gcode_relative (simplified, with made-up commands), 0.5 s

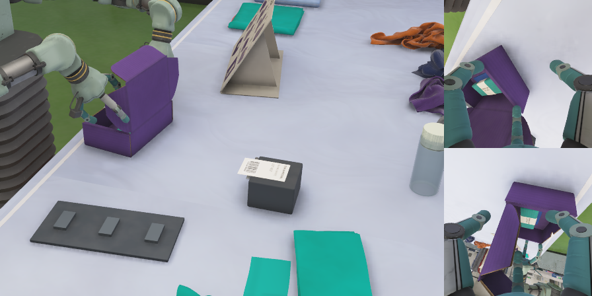R 536 -100 938, 27 51 -82, -86 51 4, 99, tips 0 -58 147, 50 29 147, -50 29 147. L 532 177 868, -4 -40 -92, 9 91 -40, 116, tips 0 65 147, 57 -36 146, -55 -35 146. Base. Camera 1203 -1350 1656, -24 82 -51, 95 30 3

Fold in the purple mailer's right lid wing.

T1 G91 G1 X-29.0 Y-0.8 Z-0.1 A-0.3 B0.4 C1.6 S99.8
T2 G91 G1 X0.2 Y0.7 Z-1.2 A0.0 B0.0 C0.0 S101.7
T2 M100 (index) 0.0 3.4 0.6
T2 M100 (middle) -0.1 1.7 0.3
